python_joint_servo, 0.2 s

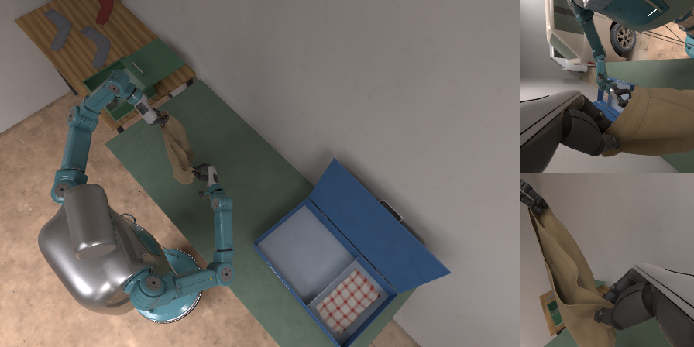R joints 49 23 -52 93 88 -37 29, 470 73 407, -31 85 -43, 89 42 18, 0, tips 15 37 125, 21 51 126, 5 50 125. L joints 97 49 -50 89 109 -93 -73, 480 233 638, 59 -7 -80, 30 94 14, 0, tips 15 -37 125, 22 -49 125, 4 -46 125. Torso joints 481. Base. Camera 186 -545 1827, 31 26 -91, 72 -69 4
right.servo_j([0.851, 0.397, -0.899, 1.623, 1.530, -0.652, 0.498])
right.gripper.move(0.000)
right.move_thumb(0.015, 0.037, 0.125)
right.move_index(0.021, 0.051, 0.126)
right.move_middle(0.005, 0.050, 0.125)
left.servo_j([1.699, 0.852, -0.866, 1.550, 1.897, -1.626, -1.270])
left.gripper.move(0.000)
left.move_thumb(0.015, -0.037, 0.125)
left.move_index(0.022, -0.049, 0.125)
left.move_middle(0.004, -0.046, 0.125)
torso.move(0.481)
base.move(0.000, 0.000, 0.000)

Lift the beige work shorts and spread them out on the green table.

right.servo_j([0.892, 0.432, -0.919, 1.677, 1.416, -0.658, 0.622])
right.move_thumb(0.019, 0.071, 0.109)
right.move_index(0.019, 0.028, 0.115)
right.move_middle(0.005, 0.040, 0.119)
left.servo_j([1.694, 0.871, -0.869, 1.557, 1.874, -1.593, -1.152])
left.move_thumb(0.019, -0.072, 0.108)
left.move_index(0.018, -0.028, 0.115)
left.move_middle(0.005, -0.036, 0.119)
